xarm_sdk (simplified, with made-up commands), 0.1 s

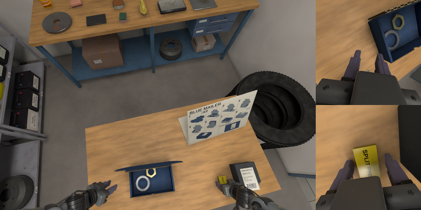R 143 -396 16, 17 4 -98, 24 -97 0, 70. L 75 231 140, 26 -37 -89, -32 -91 28, 34. Base. Camera 216 6 998, 36 4 -93, 11 -99 0
right.set_servo_cartesian([143.1, -395.7, 16.3, -180.0, -10.1, 13.8])
right.set_gripper_position(635)
left.set_servo_cartesian([75.1, 231.5, 139.6, 162.6, -20.7, -13.0])
left.set_gripper_position(306)
base.move(0.0, 0.0, 0.0)

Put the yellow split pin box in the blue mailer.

right.set_servo_cartesian([142.8, -395.7, 16.7, -180.0, -10.0, 13.9])
right.set_gripper_position(364)
